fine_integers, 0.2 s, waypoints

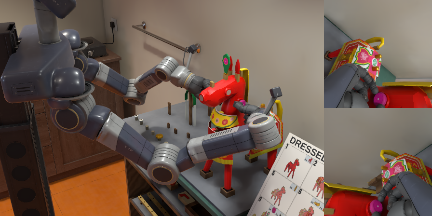R 584 -196 312, -33 94 1, 85 30 -42, 10, tips 17 29 106, 17 65 109, 6 45 64, -10 42 58, -22 41 53. L 562 -133 313, 29 -96 0, -78 -24 57, 11, tips 18 -28 107, 18 -64 108, 6 -45 63, -11 -43 56, -22 -42 51. Base. Camera 134 -1200 832, 18 88 -44, 98 -21 -4
58353,-19605,31249,-11818,-10656,-6285,1044,1736,2937,10597,1730,6479,10902,635,4483,6450,-1030,4198,5777,-2154,4072,5250,56205,-13253,31337,15716,-5397,9743,1106,1783,-2837,10704,1787,-6364,10819,615,-4521,6278,-1055,-4250,5637,-2197,-4210,5125,0,0,0

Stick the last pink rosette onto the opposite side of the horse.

58200,-19158,31263,-11802,-10671,-6255,0,1718,3238,10413,1830,5731,10552,637,4481,6459,-1014,4212,5688,-2110,4063,5246,56235,-13590,31365,15703,-5406,9741,0,1844,-3642,10296,1959,-5373,10338,617,-4524,6269,-1075,-4274,5612,-2156,-4208,5118,-2,-22,-3
